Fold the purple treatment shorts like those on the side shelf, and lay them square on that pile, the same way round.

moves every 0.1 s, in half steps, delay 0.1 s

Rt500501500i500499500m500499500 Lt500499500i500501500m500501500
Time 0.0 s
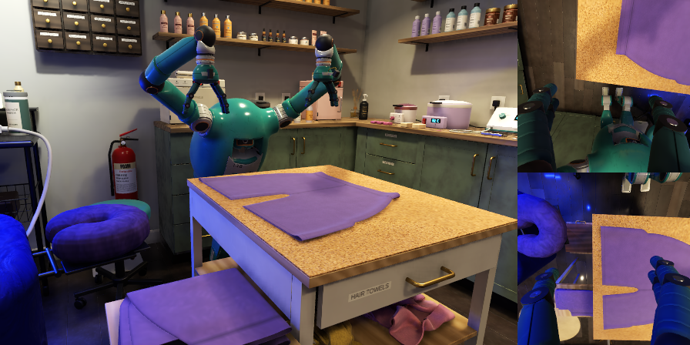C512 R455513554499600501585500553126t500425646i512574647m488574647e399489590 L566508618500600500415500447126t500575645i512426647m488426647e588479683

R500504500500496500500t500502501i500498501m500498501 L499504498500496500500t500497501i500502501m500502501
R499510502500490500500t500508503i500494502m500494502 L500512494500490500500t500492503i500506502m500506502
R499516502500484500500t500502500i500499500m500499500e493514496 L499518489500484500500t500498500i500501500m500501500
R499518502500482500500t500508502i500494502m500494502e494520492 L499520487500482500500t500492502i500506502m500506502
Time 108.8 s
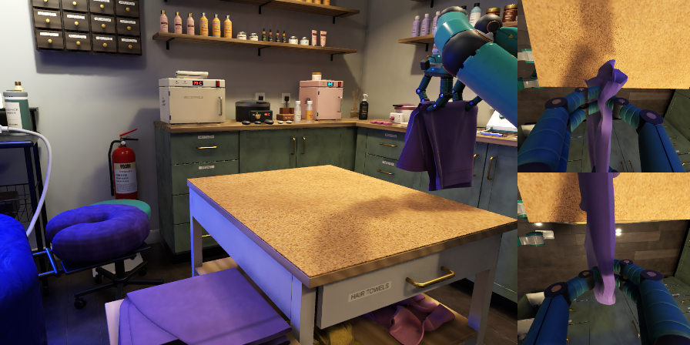C512 R665507533494599512453487587003t500491643i512511645m488511645e734484513 L626507512493599512453486587002t500509643i512490645m488491645e607477439

B500507500
B500510500
B500511500
L498500499 B500512500
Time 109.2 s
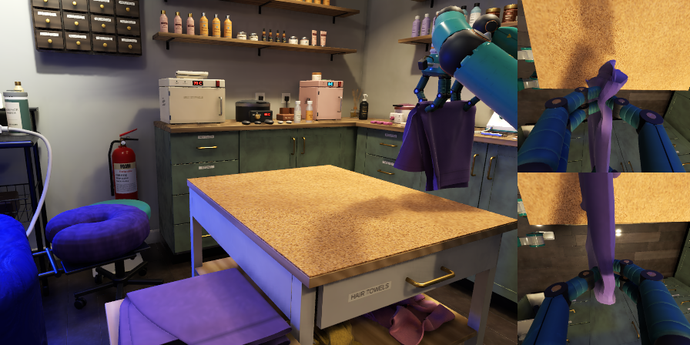C512 R662507531494599512453487587003t500491643i512511645m488511645e730484511 L623507510493599512453486587002t500509643i512490645m488491645e603477437

B500514500
B500516500
B500518500
B500519500
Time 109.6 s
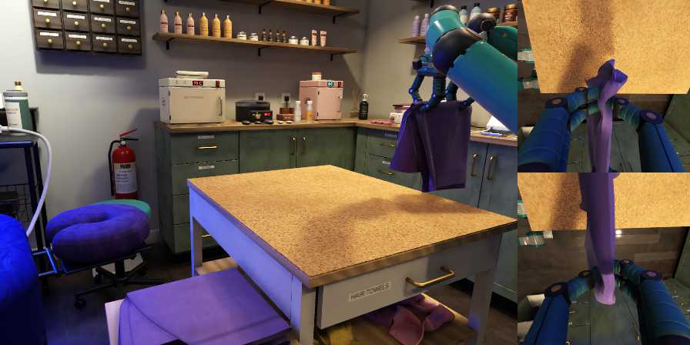C512 R656507528494599512453487587003t500491643i512511645m488511645e724484508 L617507507493599512453486587002t500509643i512490645m488491645e597477434

B500520500
B501521500
B501523500
B500525500
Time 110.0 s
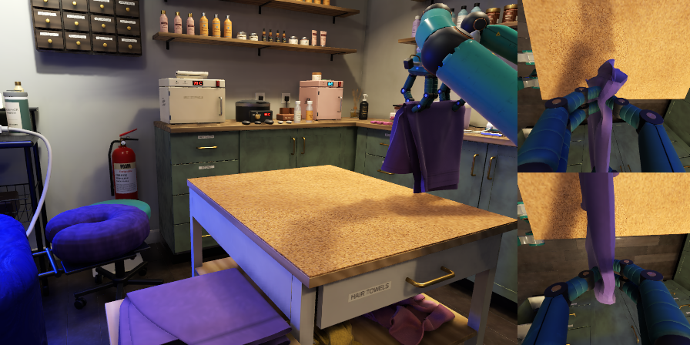C512 R648507524494599512453486587003t500491643i512511645m488511645e716484504 L609507503493599512453486587002t500509643i512490645m488491645e589477430

B500527500
B500528501
B500529501
B500530500
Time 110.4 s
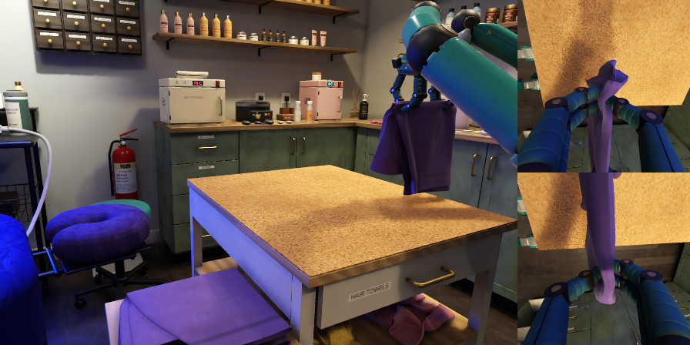C512 R638507518494599512453487587003t500491643i512511645m488511645e705484498 L599507497493599512453486587002t500509643i512490645m488491645e578477424

B501532500
B501533500
B500533500
B500534500
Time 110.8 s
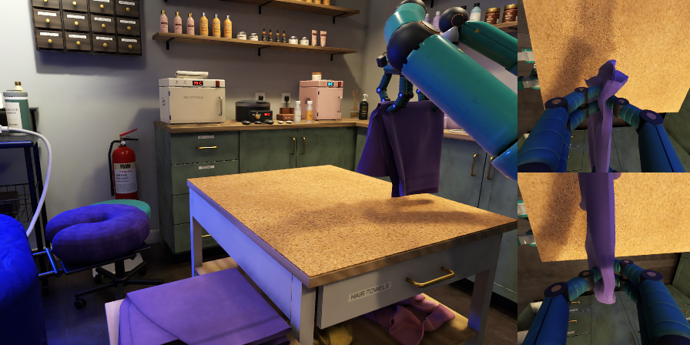C512 R625507512494599512453487587003t500491643i512511645m488511645e692484492 L586507491494599512453486587002t500509643i512490645m488491645e566477417

B500536500
B500537500
B500537500
B501538500
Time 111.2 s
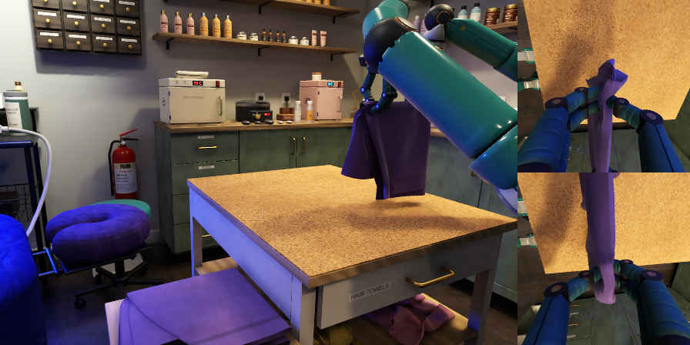C512 R612507505494599512453487587003t500491643i512511645m488511645e679484484 L572507483494599512453486587002t500509643i512490645m488491645e552477410

B501539500
B500539501
B500539501
B500540500
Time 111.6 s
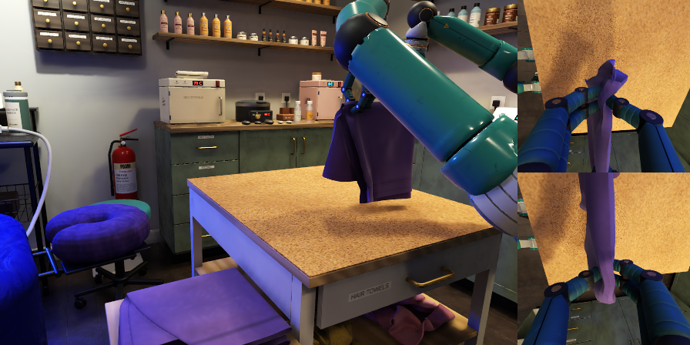C512 R596507497494599512452487587003t500491643i512511645m488511645e663484477 L557507476493599512453486587002t500509643i512490645m488491645e537477402

B501540500
B501541500
B500541500
B500542500
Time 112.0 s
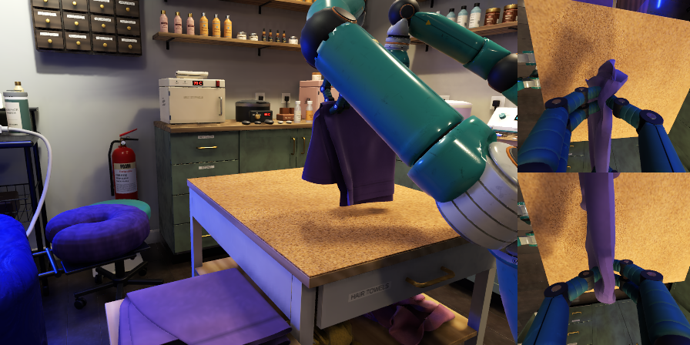C512 R581507489494599512452487587003t500491643i512511645m488511645e648484468 L542507468493599512453486587002t500509643i512490645m488491645e521477394

B500541501
B500541500
B501541500
B501541500
